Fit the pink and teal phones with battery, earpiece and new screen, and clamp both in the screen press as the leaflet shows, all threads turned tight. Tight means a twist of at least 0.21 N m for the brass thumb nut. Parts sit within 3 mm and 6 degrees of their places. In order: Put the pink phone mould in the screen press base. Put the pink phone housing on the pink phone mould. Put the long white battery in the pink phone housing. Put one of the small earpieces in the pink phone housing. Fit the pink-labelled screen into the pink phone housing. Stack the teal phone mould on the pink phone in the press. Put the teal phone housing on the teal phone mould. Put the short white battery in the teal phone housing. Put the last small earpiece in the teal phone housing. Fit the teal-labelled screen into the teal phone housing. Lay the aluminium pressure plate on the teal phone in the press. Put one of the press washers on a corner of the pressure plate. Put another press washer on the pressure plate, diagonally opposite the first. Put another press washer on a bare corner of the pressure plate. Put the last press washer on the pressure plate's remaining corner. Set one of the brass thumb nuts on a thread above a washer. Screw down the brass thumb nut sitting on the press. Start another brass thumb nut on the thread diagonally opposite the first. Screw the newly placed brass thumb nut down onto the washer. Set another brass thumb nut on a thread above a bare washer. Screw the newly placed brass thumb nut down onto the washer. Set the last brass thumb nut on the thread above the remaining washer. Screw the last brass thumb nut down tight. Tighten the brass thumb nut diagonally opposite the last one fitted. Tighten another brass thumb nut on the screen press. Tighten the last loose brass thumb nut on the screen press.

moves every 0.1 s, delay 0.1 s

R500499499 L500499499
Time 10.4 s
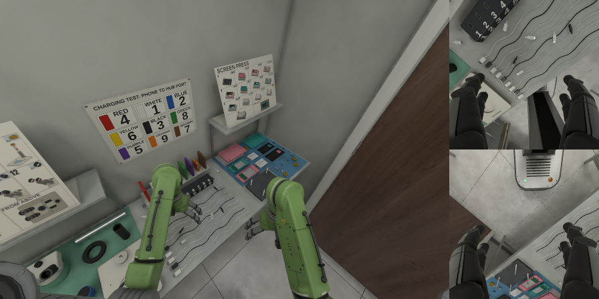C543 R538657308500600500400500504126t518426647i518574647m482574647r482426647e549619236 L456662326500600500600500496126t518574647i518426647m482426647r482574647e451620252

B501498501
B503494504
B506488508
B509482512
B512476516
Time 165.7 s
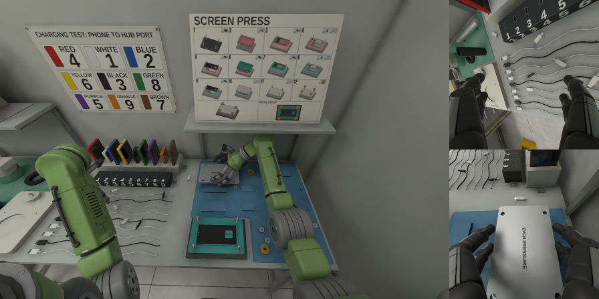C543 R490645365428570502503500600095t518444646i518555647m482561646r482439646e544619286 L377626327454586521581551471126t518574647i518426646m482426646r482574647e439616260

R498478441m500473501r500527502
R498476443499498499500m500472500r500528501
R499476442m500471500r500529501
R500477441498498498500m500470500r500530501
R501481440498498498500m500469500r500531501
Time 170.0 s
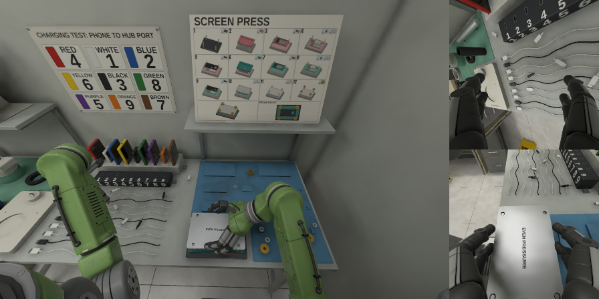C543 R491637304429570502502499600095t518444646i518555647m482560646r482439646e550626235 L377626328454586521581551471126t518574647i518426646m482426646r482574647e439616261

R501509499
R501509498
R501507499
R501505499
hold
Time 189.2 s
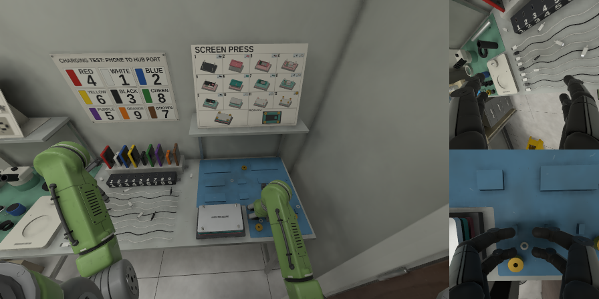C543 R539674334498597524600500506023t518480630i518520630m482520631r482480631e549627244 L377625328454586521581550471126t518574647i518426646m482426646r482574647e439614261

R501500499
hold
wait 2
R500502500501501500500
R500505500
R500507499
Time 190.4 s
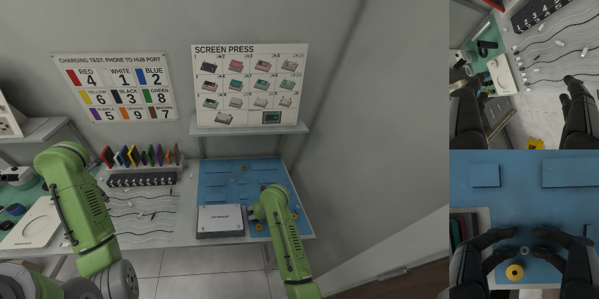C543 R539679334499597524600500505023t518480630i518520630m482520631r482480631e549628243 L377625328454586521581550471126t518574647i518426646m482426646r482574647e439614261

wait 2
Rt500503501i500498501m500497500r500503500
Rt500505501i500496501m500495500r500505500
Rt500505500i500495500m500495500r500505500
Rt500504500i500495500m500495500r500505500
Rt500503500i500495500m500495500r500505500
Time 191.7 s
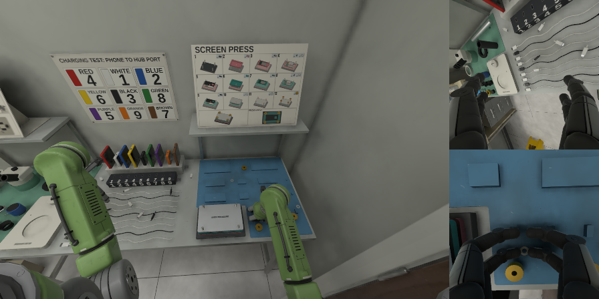C543 R539679334499597524600500505005t518488629i518509628m482513630r482487630e549629243 L377625328454586521581550471126t518574647i518426646m482426646r482574647e439614261

R500498499i500499500
R500496499m500494497
R500493499
R500490500
R494485503
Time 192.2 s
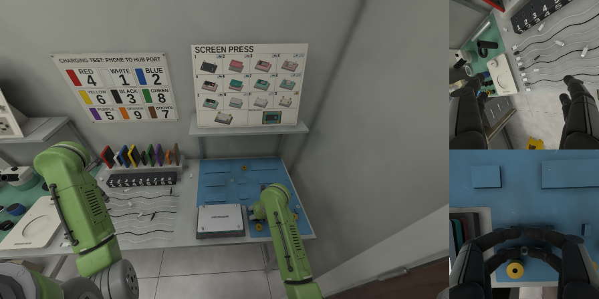C543 R539676334499597525600500505004t518488629i518508628m482513630r482487631e549628243 L377624328454586521581550471126t518574647i518426646m482426646r482574647e439614261

R487481506r500506497
R476475510
R466472513
R460469516
R459471515499500500500
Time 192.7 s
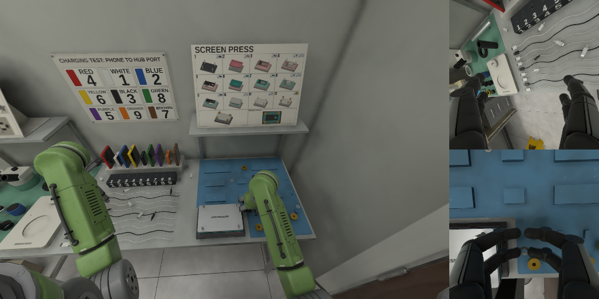C543 R524664341499597525600499505004t518488629i518508628m482513630r482487631e545622253 L377624328454586521581550471126t518574647i518426646m482426646r482574647e439614261

R463478512
R470486509
R482496505
R493502501501499501500
R499503499
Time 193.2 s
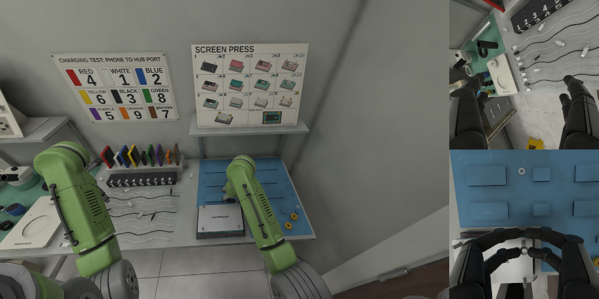C543 R511658345499597524600499506004t518488629i518508628m482513630r482487631e540618261 L377625328454586521582550471126t518574647i518426646m482426646r482574647e439614260

R501502499
hold
hold
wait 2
R501501499
R501503500
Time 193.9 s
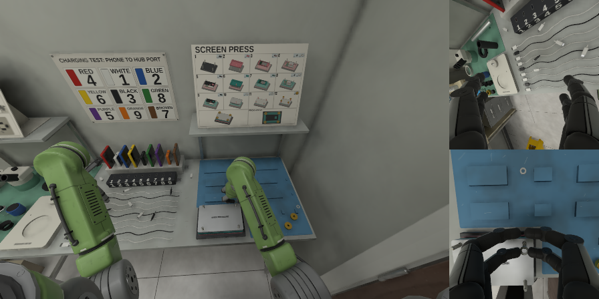C543 R511659345499597524600500506004t518488629i518508628m482513630r482487631e540618261 L377625328454586521582550471126t518574647i518426646m482426646r482574647e439614260

R501504500
R501504500
R501503499
hold
hold
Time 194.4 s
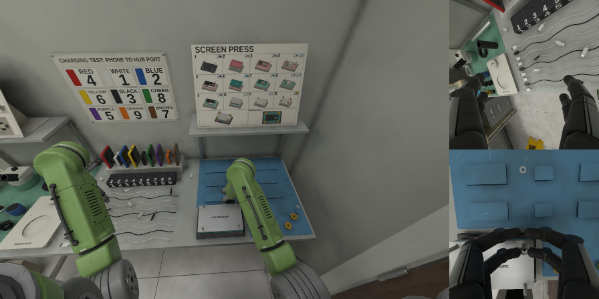C543 R511661345499597524600500506004t518488629i518508628m482513630r482487631e540619261 L377625328454586521582550471126t518574647i518426646m482426646r482574647e439614260

R500499499
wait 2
R501500499
R501501498500501500500
R501502498
R501503499
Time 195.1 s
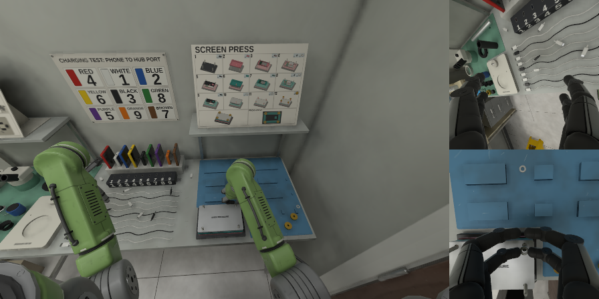C543 R511661345499597524600500505004t518488629i518508628m482513630r482487631e540619260 L377625328454586521582550471126t518574647i518426646m482426646r482574647e439614260

R501503499
R501504499
R501506499
R500507499
R500507499
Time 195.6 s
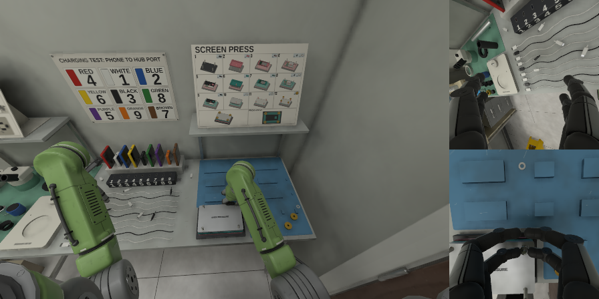C543 R511664345499597524600500505004t518488629i518508628m482513630r482487631e540620260 L377625328454586521582550471126t518574647i518426646m482426646r482574647e439614260

R501507499
R501504499
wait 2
Rt500499501i500501501m500496498r500504498
Rt500496501i500506502m500501499r500500499
Rt500492502i500511502m500506500r500494500
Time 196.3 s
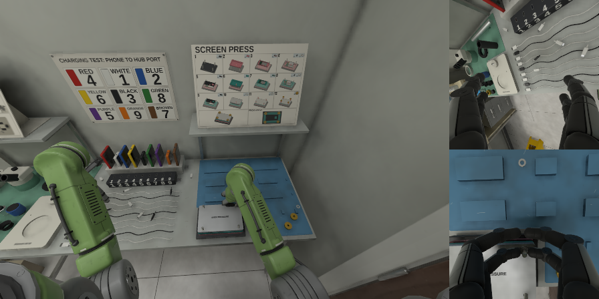C543 R511666345499597524600500505004t518488629i518509628m482513630r482487631e540621260 L377625328454586521582550471126t518574647i518426646m482426646r482574647e439614261

Rt500492501i500512502m500508500r500492500
Ri500508501
hold
hold
hold
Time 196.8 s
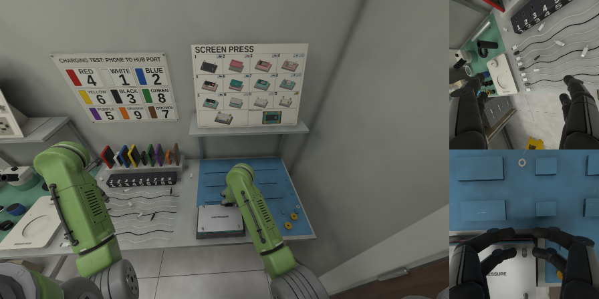C543 R511666345499597524600500505025t518479630i518521631m482521630r482479631e540621260 L377625328454586521581550471126t518574647i518426646m482426646r482574647e439614260

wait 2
R501494499
R503488499e500498502
R512484500499503501500e502497503
R524484502499507500500
R540489503498512500500
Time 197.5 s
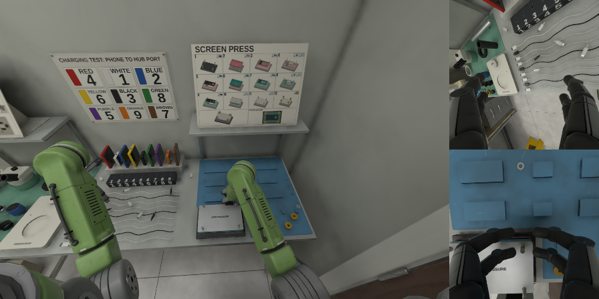C543 R515661345499597524600501502025t518479630i518521631m482521630r482479631e541619260 L377624328454586521582550471126t518574647i518426646m482426646r482574647e439614261

R552497504497516500500
R558503504497517500500
R559505504498517500500
R559508503498517500500
R559509502498517500500
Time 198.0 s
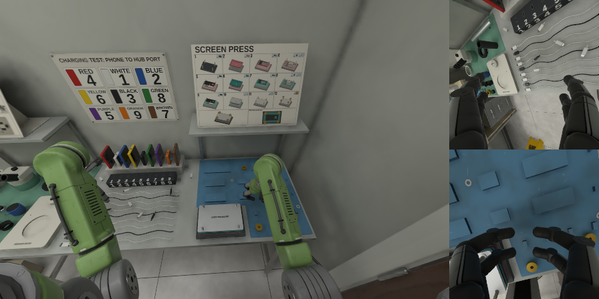C543 R542661348504598519597501474025t518479630i518521631m482521630r482479631e548618262 L377624328454586521582550471126t518574647i518426646m482426646r482574647e439614261

R558511502498517500500e513504509 Le500499500
R558512502498517500500e514504511
R558512502498517500500e515503512 Le500499500
R557512501499516500500
R550515500499514500500
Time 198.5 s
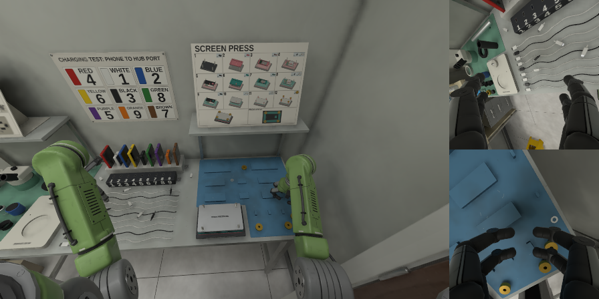C543 R573667349507599512584501446025t518479630i518521631m482521630r482479631e556618267 L377624328454586521581550471126t518574647i518426646m482426646r482574647e439613260

R541515500500512499500
R526513500500508499500
R511509499
R503505500501501499500
R501503499
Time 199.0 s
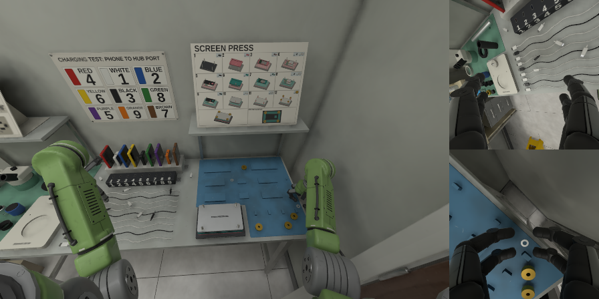C543 R588673349509599510575500434025t518479630i518521631m482521630r482479631e559619269 L377623328454586521581550471126t518574647i518426646m482426646r482574647e438613260

hold
R500500499500500500500
hold
hold
R500502500
R499505500
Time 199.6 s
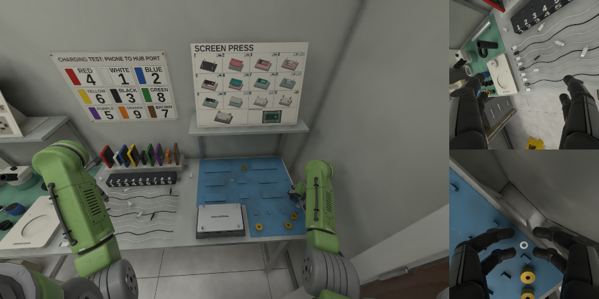C543 R588674349509599510575500434025t518479630i518521631m482521630r482479631e559619269 L377624328454586521581550471126t518574647i518426646m482426646r482574647e439613260

R499507500
R500508499
R500507499
R500505499
R500502500
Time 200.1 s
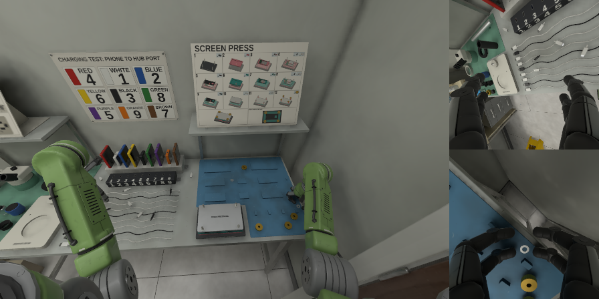C543 R588678349509599510575500434025t518479630i518521631m482521630r482479631e559621269 L377624328454586521581550471126t518574647i518426646m482426646r482574647e439613260

hold
hold
Rt500505500i500497500m500497500r500503500
Rt500507500i500495500m500492500r500508500
Ri500495500m500490500r500507500
Ri500495500m500495500
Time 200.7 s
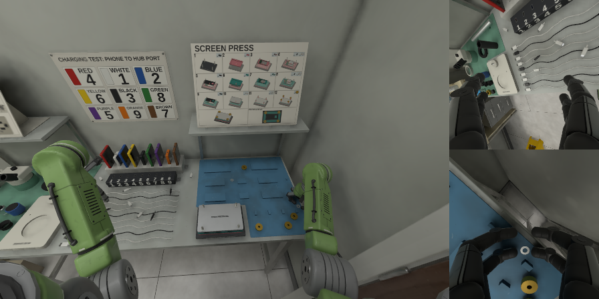C543 R588679350509599510575500434016t518485630i518517631m482515631r482484630e559621269 L377624328454586521581550471126t518574647i518426646m482426646r482574647e439613260

Rt500502500i500495500m500496500r500505500
Ri500495500
Rt500503500
Rt500499500i500498499m500498499r500502499
Rt500501498i500497497m500495497r500505497
hold
